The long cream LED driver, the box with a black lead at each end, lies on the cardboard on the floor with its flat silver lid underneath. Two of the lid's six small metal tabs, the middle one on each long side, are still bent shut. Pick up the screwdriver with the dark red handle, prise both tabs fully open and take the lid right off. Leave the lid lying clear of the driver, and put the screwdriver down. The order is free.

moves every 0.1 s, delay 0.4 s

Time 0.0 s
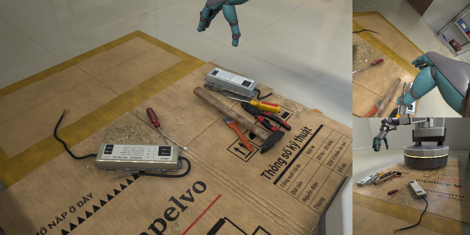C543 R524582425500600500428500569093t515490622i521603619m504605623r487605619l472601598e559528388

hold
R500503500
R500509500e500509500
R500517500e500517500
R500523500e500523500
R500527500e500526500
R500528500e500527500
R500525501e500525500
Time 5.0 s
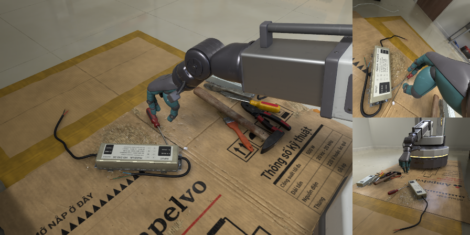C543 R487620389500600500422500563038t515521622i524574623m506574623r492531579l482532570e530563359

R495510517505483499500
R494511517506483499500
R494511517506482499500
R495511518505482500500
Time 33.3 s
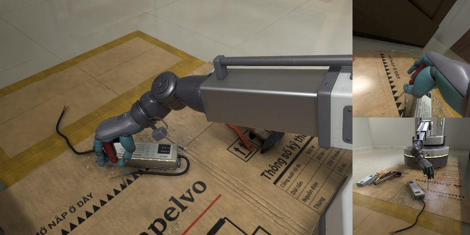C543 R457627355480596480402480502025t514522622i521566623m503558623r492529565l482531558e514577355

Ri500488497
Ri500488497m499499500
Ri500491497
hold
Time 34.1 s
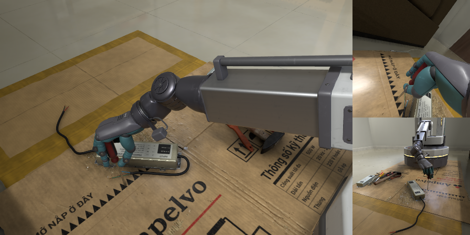C543 R457627355480596480402480501019t514522622i522554620m504558623r492529565l482531558e514577355

hold
hold
hold
Ri500496498
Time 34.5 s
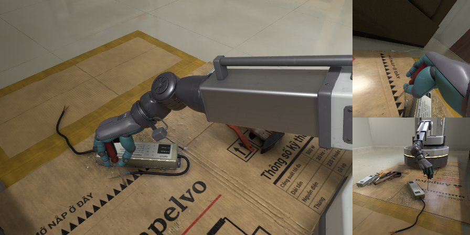C543 R457627355480596480402480501017t514522622i521551619m504557623r492529565l482531558e514577355

hold
hold
hold
Ri499495498
Ri499494497
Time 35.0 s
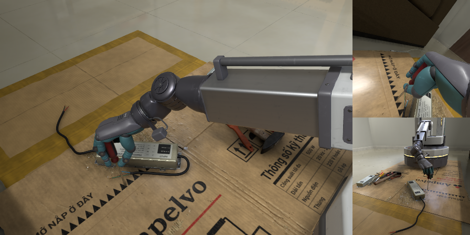C543 R457627355480596480402480501016t514522622i522550619m504557623r492529565l482531558e514577355

Ri499493497
Ri499494497
hold
hold
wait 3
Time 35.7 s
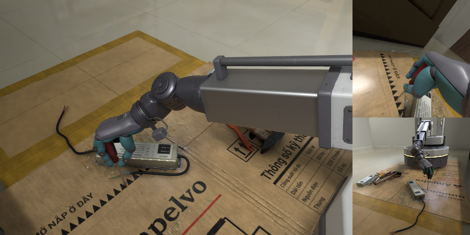C543 R457627355480596480402480501014t514522622i521546617m504557623r492529565l482531558e514577355

hold
Ri499498500r499501510
Ri499497499r499503513
Ri499496499r498504513
Ri500493497r498506513
Ri500491496r499507513
Ri500490494r499507512
Ri499492495r500504509
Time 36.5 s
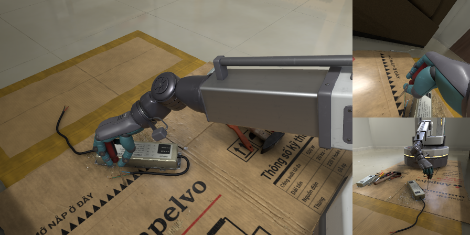C543 R457627355480596480402480501015t514522622i520547618m504557623r491531576l483531559e514577355

hold
hold
R501511500502499500500
R501511502504499500500
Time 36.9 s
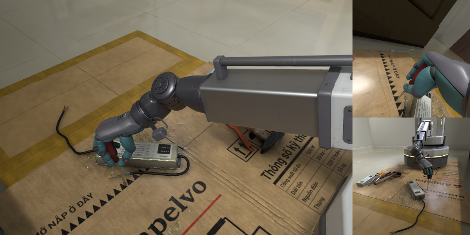C543 R457627355480596480402480501013t514523622i520544616m504557623r489537588l483531559e514577355

R501511502506499500500
R501511502506499500500i499504502r501493499
R501511503506499500500i499506503r502493499
R501511503506499500500i499507503r502493499
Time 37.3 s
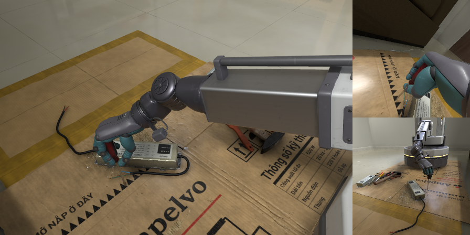C543 R457628356480597484402480500013t514522622i521542615m504557623r490538590l483531559e514577355

R500510501504499500500i499504502r502494499
R500510500t500501500i500499500r500499504
Ri501492497r499504508
Rt500501501i500486494r498507510
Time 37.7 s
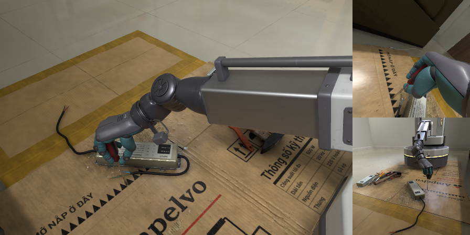C543 R457628357480598492402480497016t514522622i520549618m504557623r491531590l483531559e514577353

Rt501511500i500487493m500491495r500499498
Rt504528496i499493496m501483491
Rt506536488i499496497m501484490
Rm501487490r500499498
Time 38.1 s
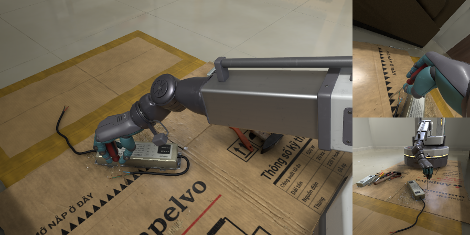C543 R457628357480598493402480497017t514522622i522548618m504557623r491533597l483531559e514577353

Rm503485489
Rt498520490i499494497
Rt500523488
hold
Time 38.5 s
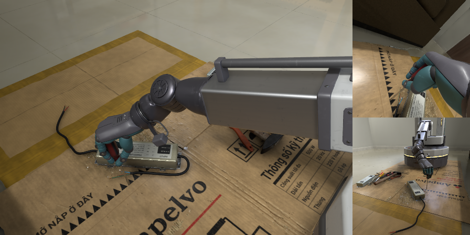C543 R457628357481598493402480497000t522538621i521548617m504549618r491529592l483531559e513577353

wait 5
R501502500
R501494500
R501486500
R501479501501501501500
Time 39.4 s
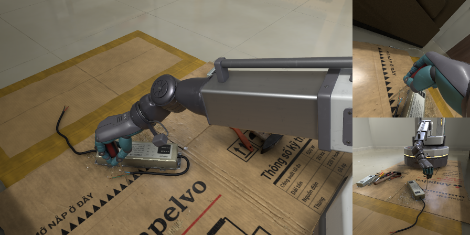C543 R457628357480598493402480497000t523540620i521549618m504548618r491529592l483531559e514577353

R506479503504503504500
R511482505506504506500
R515487507508506508500r500500501
R516493508509506510500
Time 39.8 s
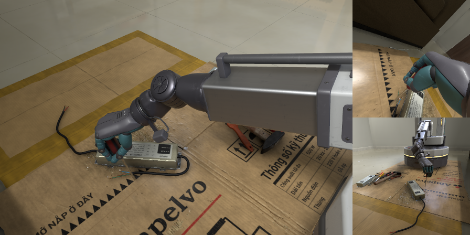C543 R457623358480598494402480497000t523540620i521549618m505544616r491529591l483531559e514572353

R515497506508506508500r500501502
R511499505505504506500
R506499503503502503500
hold
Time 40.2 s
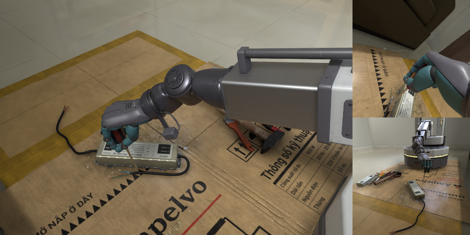C543 R462617361469595506405469501000t523540620i521549618m505544616r491529592l483531559e524570348

hold
hold
hold
hold
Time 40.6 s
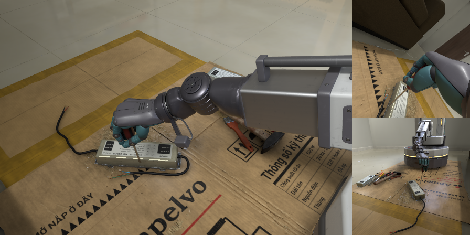C543 R465617362465593513407464503000t523540620i521549618m505544616r491529592l483531559e529571346

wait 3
R496505502501501501500
R493511503502501501500
R492514504503501501500
R493512505
R496510506501501501500
R499508506
